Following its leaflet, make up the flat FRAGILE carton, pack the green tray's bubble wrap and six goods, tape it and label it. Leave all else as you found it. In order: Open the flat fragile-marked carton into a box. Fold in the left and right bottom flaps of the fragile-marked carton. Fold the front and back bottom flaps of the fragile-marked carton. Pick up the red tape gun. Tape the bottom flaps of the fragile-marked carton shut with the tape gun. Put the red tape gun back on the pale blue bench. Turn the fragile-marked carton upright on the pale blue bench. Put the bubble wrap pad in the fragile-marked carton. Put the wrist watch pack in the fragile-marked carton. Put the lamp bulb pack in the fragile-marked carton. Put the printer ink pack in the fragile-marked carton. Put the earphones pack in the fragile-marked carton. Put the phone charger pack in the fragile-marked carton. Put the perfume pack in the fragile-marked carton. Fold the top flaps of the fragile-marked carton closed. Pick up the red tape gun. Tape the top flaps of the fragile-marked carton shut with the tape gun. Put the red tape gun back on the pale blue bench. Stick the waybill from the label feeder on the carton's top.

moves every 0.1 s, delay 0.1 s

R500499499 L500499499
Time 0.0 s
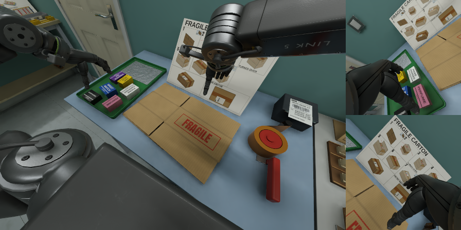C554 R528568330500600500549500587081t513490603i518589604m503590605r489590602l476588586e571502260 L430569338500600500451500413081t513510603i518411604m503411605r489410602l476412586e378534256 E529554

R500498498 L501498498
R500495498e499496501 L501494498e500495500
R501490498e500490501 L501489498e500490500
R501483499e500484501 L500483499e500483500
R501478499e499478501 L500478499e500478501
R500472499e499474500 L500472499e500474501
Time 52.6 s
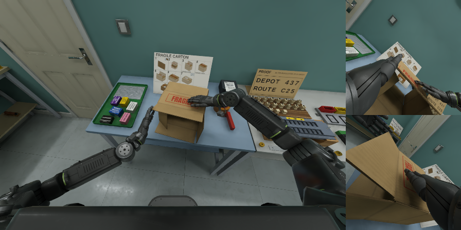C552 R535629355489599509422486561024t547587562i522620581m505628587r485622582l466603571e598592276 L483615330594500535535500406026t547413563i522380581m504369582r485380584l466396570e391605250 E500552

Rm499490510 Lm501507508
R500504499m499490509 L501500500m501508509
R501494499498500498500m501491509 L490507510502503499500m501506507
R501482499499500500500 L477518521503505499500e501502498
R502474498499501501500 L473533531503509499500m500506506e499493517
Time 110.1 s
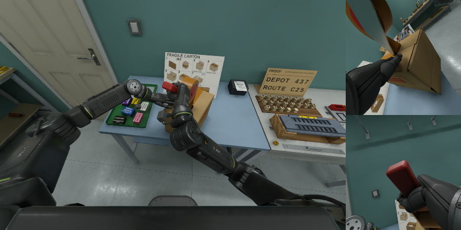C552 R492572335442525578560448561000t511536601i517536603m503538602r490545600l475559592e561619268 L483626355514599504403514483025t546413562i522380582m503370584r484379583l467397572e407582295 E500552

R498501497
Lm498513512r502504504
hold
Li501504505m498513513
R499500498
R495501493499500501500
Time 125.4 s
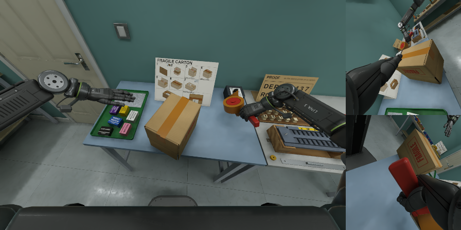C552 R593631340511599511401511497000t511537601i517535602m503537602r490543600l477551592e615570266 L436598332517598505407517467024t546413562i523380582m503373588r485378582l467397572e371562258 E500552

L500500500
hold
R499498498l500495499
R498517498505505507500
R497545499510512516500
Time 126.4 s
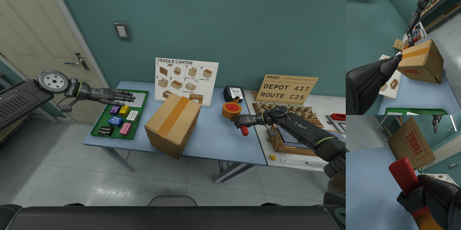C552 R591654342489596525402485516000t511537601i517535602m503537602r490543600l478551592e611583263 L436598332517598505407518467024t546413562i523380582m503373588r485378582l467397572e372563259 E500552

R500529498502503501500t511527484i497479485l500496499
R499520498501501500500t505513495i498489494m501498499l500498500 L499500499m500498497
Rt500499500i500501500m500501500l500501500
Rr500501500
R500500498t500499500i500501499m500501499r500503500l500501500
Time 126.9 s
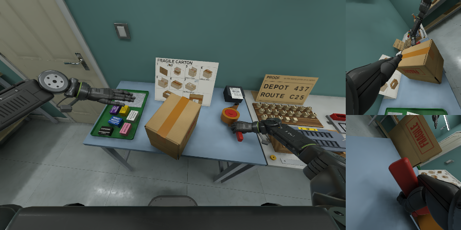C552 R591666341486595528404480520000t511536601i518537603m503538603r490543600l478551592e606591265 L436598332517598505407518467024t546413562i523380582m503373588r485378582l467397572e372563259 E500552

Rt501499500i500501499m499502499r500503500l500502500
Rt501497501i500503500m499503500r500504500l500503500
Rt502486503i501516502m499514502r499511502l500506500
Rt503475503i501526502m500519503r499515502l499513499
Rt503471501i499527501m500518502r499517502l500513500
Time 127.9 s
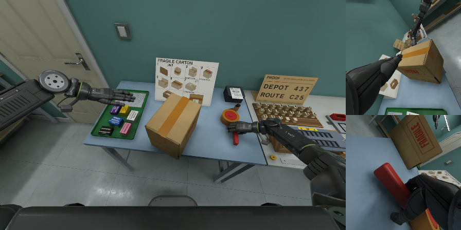C552 R591666342487595529404481520054t513501603i518567605m503566605r490567602l477569592e607591265 L436599332517598505407518467024t546413562i523380582m503373588r485378582l467397572e372563259 E500552

R500448499t500506501
R500439498t498512502
R499449497t498512501
R499468498t499509500
hold
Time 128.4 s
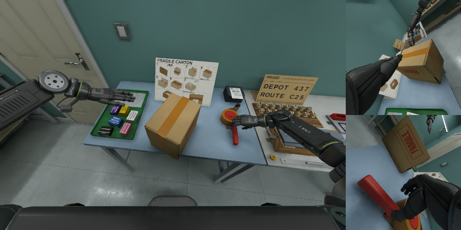C552 R591651342487595529404481520049t513505604i518567605m503566605r490567602l477569592e614581260 L436598332517598505407518467024t546413562i523380582m503373588r485378582l467397572e372563259 E500552

Rt500502500
hold
R500499499
hold
hold
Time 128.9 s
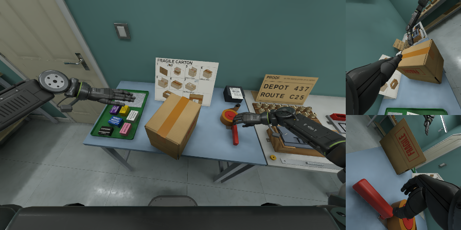C552 R591645342487595529404480520042t513512604i518567605m503566605r490567602l477569592e616579259 L436599332517598505407518467024t546413562i523380582m503373588r485378582l467397572e372563259 E500552

hold
R501499499
hold
hold
hold
hold
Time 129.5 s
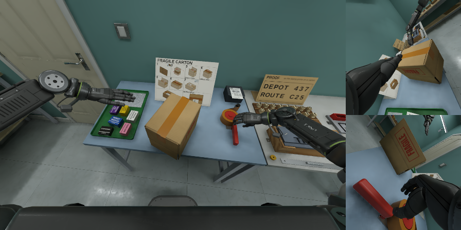C552 R591645342487595529404480520042t513512604i518567605m503566605r490567602l477569592e616579259 L436598332517598505407518467024t546413562i523380582m503373588r485378582l467397572e372563259 E500552

Rt506504501i500505500m500502500
Rt528517498i501516499m500512502r499506500l499501500
Rt542536486i503536490m500533499r498523499l496509498
Rt537551471i504544480m500549489r497540491l493519493
Rt511556463i504533480m500545480r497539485l492525487
Rt491542470i502516487r498528482l494521486
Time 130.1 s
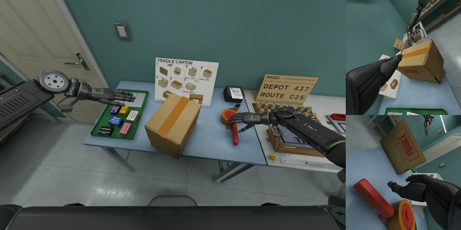C552 R591645342487595529404480520044t557545592i520603596m503601605r488592601l473579589e616579259 L436598332517598505407518467024t546413562i523380582m503373588r485378582l467397572e372563259 E500552

Rt486522485i501507493m500511490
Rt490507497m500505495r499508493l499506494
R499499499t495502500l499505495
R489492499496505508500t497501500 L506501502496494494500
R476481499491512518500t499501499i500500499r500500499 L515503505491485486500
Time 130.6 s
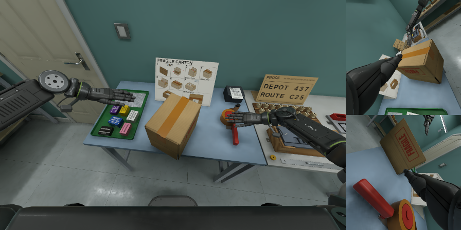C552 R591645342486595529404480520026t547586563i522621581m503629586r485622582l467602573e616579259 L436598332517598505407518467024t546413562i523380582m503373588r485378582l467397572e372563259 E500552

R464473498486518528500r500499500 L522506509486477479500
R458468498483521533500i500500499 L526507510483472475500
R455467498482522535500 L527508511482471473500
R454467498482523536500i500500501 L528509510482471472500
R454467497482523536500 L527510510482472471500
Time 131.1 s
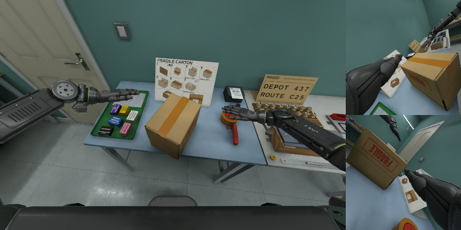C552 R576634341457588518426454549025t547587562i523621581m503629585r485621582l467603572e617579256 L446601336545589496431532435024t546413562i523380582m503372588r485378582l467397572e373566260 E500552

R454467497482523536500 L525512511482473470500
R454468496482523536500 L523515511482474469500m500499498
R454468496482522536500i500500499 L522518512482476468500
R453469496482522536500 L520521512482478467500m500498497
R452469496482522536500i500500499 L519524512482479466500m500498497
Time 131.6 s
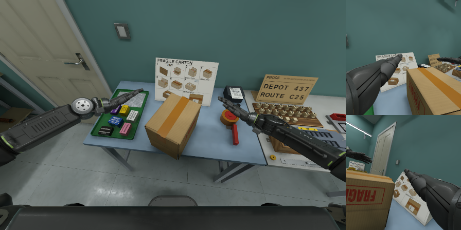C552 R556620341424562518473444579025t547587562i522620582m503629585r485621582l467603572e618580250 L457605341578562498472532409024t546413562i523380582m503373589r485378582l467397572e375574260 E500552

R452470495482523536500 L518526512483481465500
R451470494481523536500 L516528513483481464500e539574482
R452470494482523536500 L515529513483482463500e551578476
R453469494482523536500 L514530512483482463500e560576473
R453469494482523536500 L510524508487485471500
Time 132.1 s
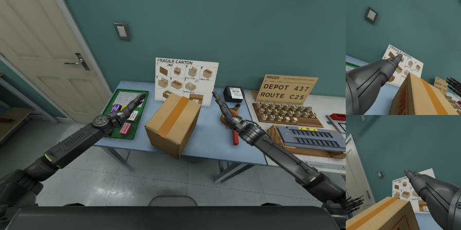C552 R537608340410530532519462591025t547587562i522620581m503629585r485621582l467603572e610597242 L465613346597524509505515401024t546413562i523380582m503374589r485378582l467397572e386598256 E500552

R454469494482523535500e390577473 L506516504492490482500
R464475495486518528500
R478484497491511517500
hold
hold
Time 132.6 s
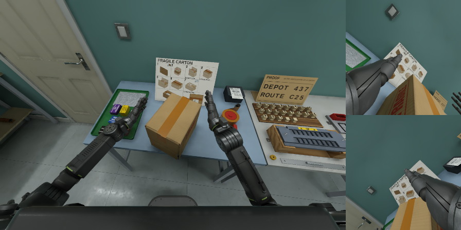C552 R521597339415501553553498585025t547587562i522620581m503629585r485621582l467603572e576624233 L468619349598500520520500402024t546413562i523380582m503374589r485378582l467397572e400613250 E500552

hold
hold
hold
hold
B499502498
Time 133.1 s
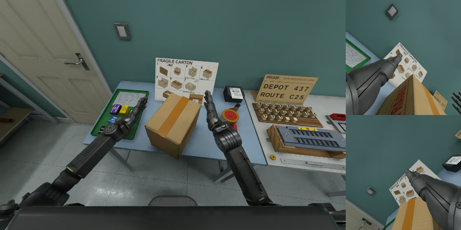C552 R521596339416500554554500584025t547587562i522620581m503629585r485621582l467603572e573625232 L468619349598500520520500402024t546413562i523380582m503374589r485378582l467397572e400613250 E500552

B496509490
B490522476
B485535462
B481545451
B479552445
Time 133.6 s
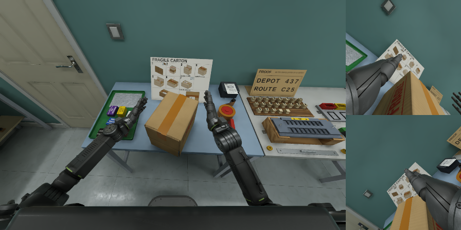C552 R520596339416500554554500584025t547587562i522620581m503629585r485621582l467603572e573625234 L467619348598500520520500402024t546413562i523380582m503374589r485378582l467397572e399613248 E500552

B478554443
B479551445
B482543452
B486533463
B491521477
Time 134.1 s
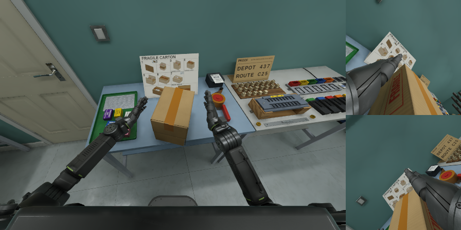C552 R521596340416500554554499584025t547587562i522620581m503629585r485621582l467603572e575625233 L468619350598499520520500402024t546413562i523380582m503374589r485378582l467397572e401613251 E500552

B497508491
hold
hold
hold
hold
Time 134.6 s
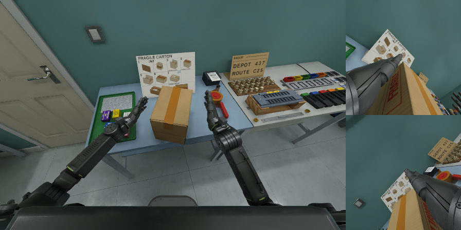C552 R521597339416500554554500584025t547587562i522620581m503629585r485621582l467603572e573625232 L468619349598500520520500402024t546413562i523380582m503373589r485378582l467397572e400613250 E500552

hold
hold
hold
hold
hold
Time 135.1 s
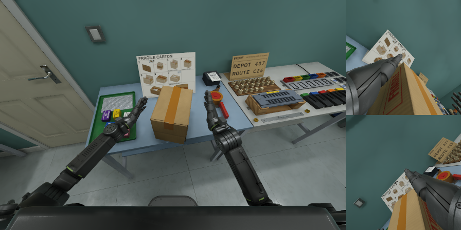C552 R521596339416500554554500584025t547587562i522620581m503629585r485621582l467603572e573625233 L468619349598500520520500402024t546413562i523380582m503373589r485378582l467397572e400613250 E500552

hold
hold
hold
Le506505498
Le512509495
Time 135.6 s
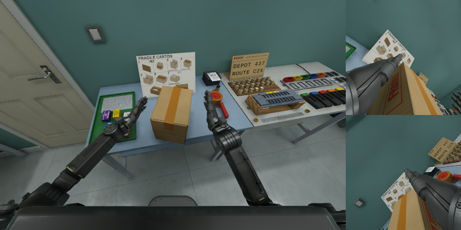C552 R521596339416500554554500584025t547587562i522620581m503629585r485621582l467603572e573625232 L468619349598500520520500402024t546413562i523380582m503373588r485378582l467397572e400613250 E500552

Le518514492
Le523516491
R500501499 L501500499e528518490
R496518500501500500500 L504507499501500500500m500498497e534519491
R491540501503500500500 L509516498502500500500e538520492
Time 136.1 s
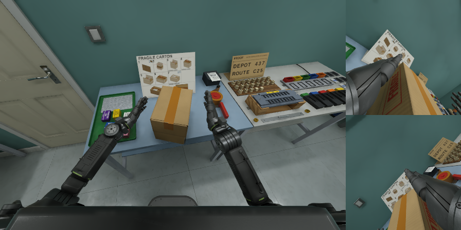C552 R521597339416500554554500584025t547587562i522620581m503629585r485621582l467603572e573625232 L468619349598500520520501402024t546413562i523380582m503373588r485378582l467397572e407618247 E500552

R487559501504501499500 L513524498504500499500e540518495
R485569501504501499500 L516527498504501499500e539515497
R483570501504501499500 L517527497505501499500e537512499
R483568501504501499500 L518526497505501499500
R480556502 L521521496
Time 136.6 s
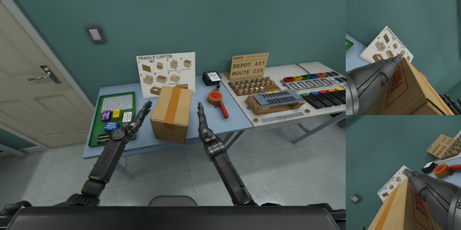C552 R515620341416498554554495584025t547587562i522620581m503629585r485621582l467603572e565627228 L473628349598498519519505402024t546413562i523380582m503373589r485378582l467397572e422624245 E500552

R477540502502500500500 L523515496
R478523502501500500500 L522509495501500500500
R481510502 L519503495
R487496501 L514494496
R493485501498500500500 L508484497498500500500e495500498
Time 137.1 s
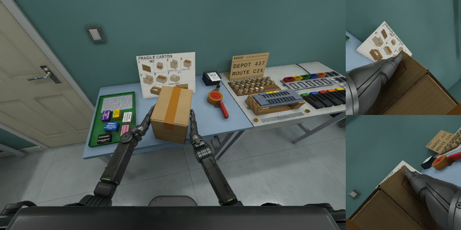C552 R507633342416496555555492583025t547587562i522620581m503629585r485621582l467603572e555628229 L481633347598497519519508402024t546413562i523380582m503373588r485378582l467397572e431627244 E500552

R497476501494499501500i500499501m501499501r500499501 L504476499494500501500e475495502
R499472501489498502500i500499501r500499501 L503472500489499503500i500500499m501500499e451486510
R500470502486498502500 L503470498486500503500e441479516
R500468502483497503500i500498504m501497503 L503467497484500502500i500501500m502501500r501500501e460484512
R500463504478496504500m501497504r501499502e521498523 L504462498479499502500i500500501m502503503
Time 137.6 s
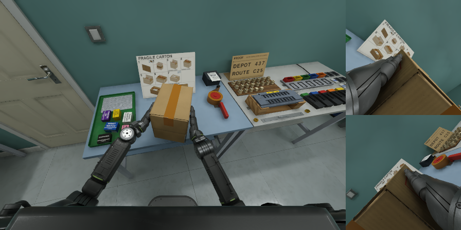C552 R507625343416502555555503584026t547587562i522621580m503631583r485623580l467603572e555628229 L483625347598502520520496402026t546413562i523379580m503370585r485378581l467397572e420624246 E500552

R501459506472495505500i501498503l500501499e529495539 L504458501472497504500i500501502m502501500
R502459507467495505500i501499502m501496505e529492553 L503459505467495505500i500501502m502504503r500501501
R501462509464494505500i500498503m501495505r500497504 L501463509464494506500m502504503r500502502
R500468511463494505500m500495506 L500469511463494505500i499502503m502504503
R499474513463493504500r500497504e513478570 L500475512463495504500i499502502m502504502r500502502e504481555
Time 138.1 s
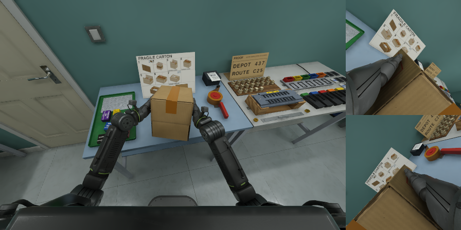C552 R508612346414515549551536578027t547587562i523622580m504631583r485623580l467605570e563627243 L483611348597514521525464410026t546413562i523378580m504370585r485378581l467397572e423624251 E500552

R499482515464493504500i500498502m500495506e519470571 L502483512463496504500i499503503m501500498r500501500e492472559
R499489516464493503500i500498502m501496505r500497504e525462570 L503490513463496503500e484464560
R499498517464493503500i500497503e534452568 L504498514463497503500i500501501m501500498r500500499e476456558
R500506519463494503500i500498502m500496504r501495505e536444563 L503506515463497502500r500502501e471448555
R501516520462494503500i500497503m500495505r501494506e529442557 L502516516463497502500i501503503r500502501l500499499e475446550
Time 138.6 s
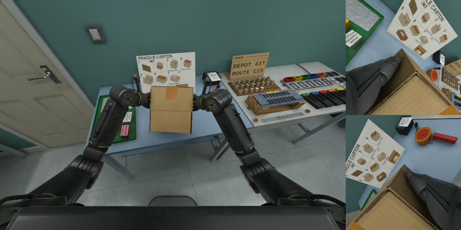C552 R508606352410530531543573554026t547587562i523621581m504631584r485623581l467604570e571615270 L484606353594530517533427441027t546413562i522378579m504370582r485377580l467397572e420613273 E500552

R501524521463495502500i500498501r500495505e516446550 L501525517464496501500t499500500r501503502e485449544
R501529520466496502500i500497502m500494506r500497504e503455541 L500530517467496500500i501504505m500502502r501503501l500501500e497458537
R500530518471497502500i500498501r500497503e493464534 L500532515472496499500i501503504m499502503r500502501l500501501e505468530
R500525512481498502500i500498500r500498502e492476523 L500527510481497499500i501504505m499502504r500501499e507479520
R500518505i500499499m500495505r500498502e496486512 L499519504t500500501i501505506r500504503e503487511
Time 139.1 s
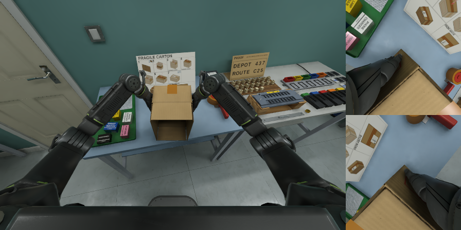C552 R508618360408539507539591513024t547587562i523620582m504628586r485621583l467604570e578596288 L484617360592538504538409485027t546413562i522377579m504370581r485377579l467396571e414595289 E500552

R504509500498499502500i500500498m500495505e504492503 L496510499497500499500i500506506m499502504r500503502e496492503
R510503496502500501500i500500498m500496504e512494498 L490504496502500499500t501500500i500506506m499503504r500502502e488495498
R517499495505500501500i500501500r500499500e522494493 L482500495505500499500m499502503r499498498e479494493
R522498494507500501500r500500498e527492490 L477498494507500499500i499504504r500498500e474493490
R519497495506500501500m500502498r500503496e522493491 L481498496506500499500i499499499m500499500e478493491
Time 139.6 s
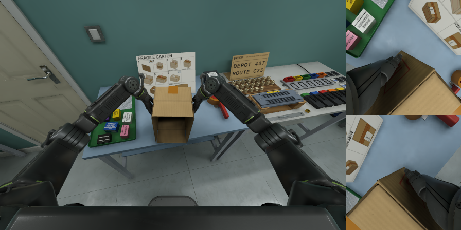C552 R511621360408538505538592511022t547587562i523620580m504624590r485618587l467604570e580591290 L481621360592538504538408488023t546413563i523383585m503372586r485379580l467397571e411591290 E500552

R512498496m500504497r500504495 L489498496i499497497r500501502
Rm500504497 Li500496496r500501502
Rm500502498
Rm500501498
Rm500502497 Li500499499
